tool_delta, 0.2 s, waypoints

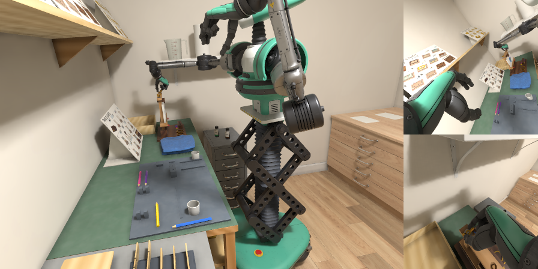R -323 247 1677, -39 86 33, 75 9 65, 5, tips 15 32 124, 15 62 125, 6 44 75, -10 40 66, -21 39 60. L 39 -10 757, -37 87 33, 63 49 -59, 57, tips 15 -11 124, 23 -83 126, 6 -82 126, -10 -40 66, -21 -39 59. Base. Camera 1315, -3 34 94, 100 8 0

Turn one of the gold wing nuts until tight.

R502502496523490459499t501500500i500500500m500500500r499500500l500500500 L504501499501500500501t500499500i501500500r500500500l500500500 B500500500
